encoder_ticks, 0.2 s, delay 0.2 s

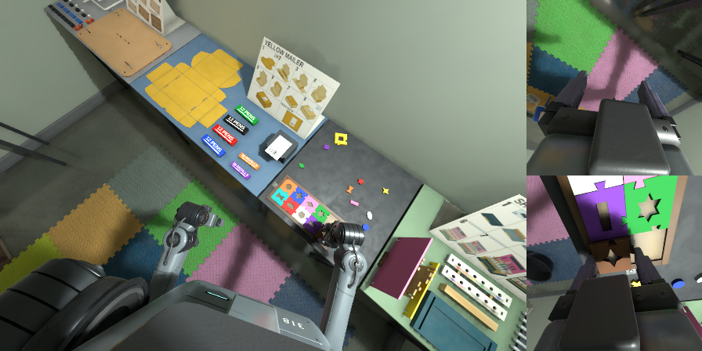R joints -24 -4 6 119 -18 -94 -55, 287 -247 37, 0 0 -100, 91 -42 0, 69. L joints -41 -3 3 132 -6 -90 1, 200 250 58, 0 0 -100, 0 -100 0, 94. Torso joints 490. Base. Camera 210 15 834, 30 9 -95, 29 -96 0
1769,1997,2120,3399,1847,978,1418,69,1576,2017,2083,3545,1985,1023,2064,94,490,0,0,2048

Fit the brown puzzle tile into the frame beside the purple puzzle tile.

1770,2001,2120,3390,1847,986,1420,59,1576,2017,2084,3545,1985,1023,2064,94,490,0,0,2048
